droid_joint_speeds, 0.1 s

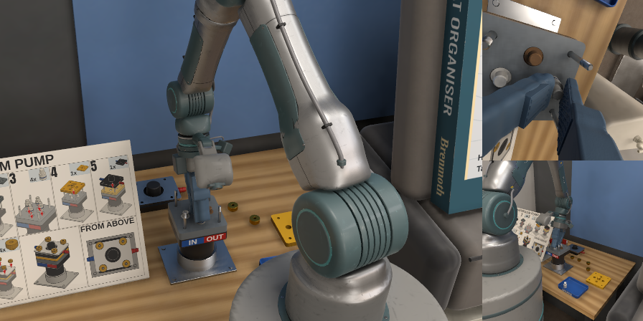R joints -15 43 113 5 43 -83, 430 122 159, -33 -3 -94, -94 -6 34, 11. Torso joints 378. Base. Camera -619 366 1086, 77 -24 -59, -26 -96 5

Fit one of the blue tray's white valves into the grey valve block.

[-0.01, 0.07, -0.02, 0.01, -0.05, 0.00, 0.90, 0.000, 0.000, 0.000, 0.00]
